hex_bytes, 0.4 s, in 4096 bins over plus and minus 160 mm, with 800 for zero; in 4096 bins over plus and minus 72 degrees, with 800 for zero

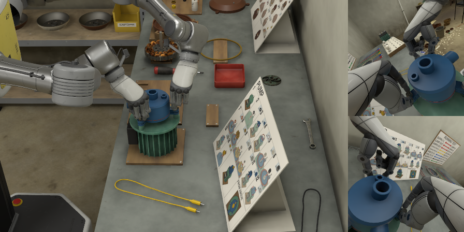R -150 1073 1471, 8 99 9, 73 0 -69, 3, tips 16 36 134, 17 64 135, 7 47 77, -11 44 69. L -37 1074 1525, -12 99 4, 22 -1 97, 4, tips 16 -36 134, 18 -65 135, 7 -47 73, -11 -44 64. Base. Camera 1246, -2 59 81, 100 4 0

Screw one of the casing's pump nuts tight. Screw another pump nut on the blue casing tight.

8068098018657F9466FEA8008008008007ED7F68008008008008008007FF8047FE86C7FC46CF87800800800800800800800800800800800800800800800
